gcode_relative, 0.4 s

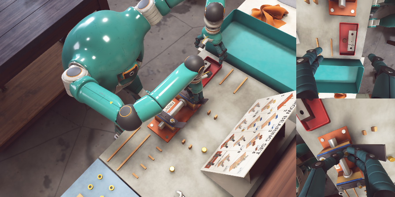R 467 50 100, -1 1 -100, 94 -34 -1, 6, tips 0 -13 146, 12 11 146, -12 11 146. L 420 237 175, 0 0 -100, -100 4 0, 115, tips 0 66 145, 12 -65 147, -12 -65 147. Base. Camera 816 -483 1209, -39 32 -86, 76 64 -11

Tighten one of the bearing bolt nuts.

T1 G91 G1 X1.0 Y0.9 Z-0.2 A-0.3 B-0.2 C-46.8 S0.0
T2 G91 G1 X0.0 Y0.0 Z0.0 A0.0 B0.0 C0.0 S115.1
